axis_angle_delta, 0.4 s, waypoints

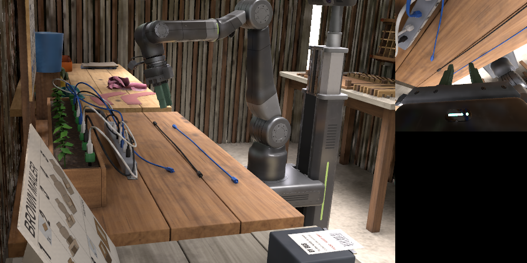R 482 80 978, -24 16 -96, -59 -81 1, 36. Base. Camera 843 1543 1275, -30 -92 -25, -95 30 5

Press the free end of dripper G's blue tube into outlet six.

position: 1.0 8.9 -6.0; rotation: 0.48 0.45 -0.76 26.7
base: 0.0 0.0 0.0
